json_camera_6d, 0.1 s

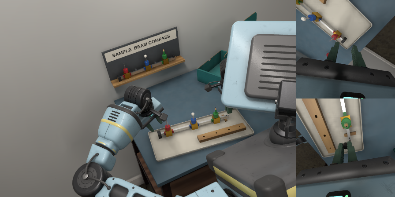R 351 47 1177, 17 77 62, -21 -58 79, 12. L 29 106 1074, 31 53 79, -72 67 -17, 35. Base. Camera 898, -17 -77 -62
{"right": {"position": [0.351, 0.047, 1.177], "rotation": [-0.963, 0.263, -0.063, -0.210, -0.583, 0.785], "gripper": 0.012}, "left": {"position": [0.029, 0.106, 1.074], "rotation": [0.618, 0.516, -0.593, -0.723, 0.670, -0.171], "gripper": 0.035}, "base": [0.000, 0.000, 0.000]}

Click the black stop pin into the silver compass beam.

{"right": {"position": [0.345, 0.040, 1.184], "rotation": [-0.963, 0.262, -0.063, -0.212, -0.588, 0.780], "gripper": 0.000}, "left": {"position": [0.029, 0.106, 1.073], "rotation": [0.618, 0.516, -0.593, -0.723, 0.670, -0.170], "gripper": 0.035}, "base": [0.000, 0.000, 0.000]}
